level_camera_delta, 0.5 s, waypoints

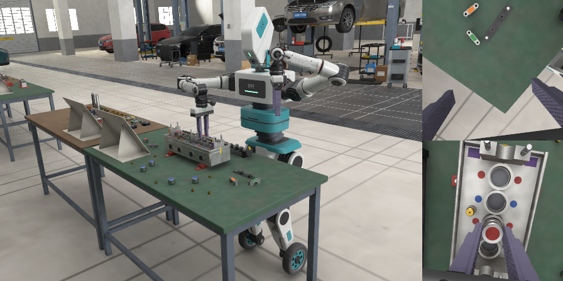R -73 608 2005, 0 100 0, -77 0 -64, 33. L 287 412 1716, 0 100 0, 8 0 100, 128. Base. Camera 763, -1 30 95, 100 5 0

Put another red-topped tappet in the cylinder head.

R500512500500500500490 B500500500
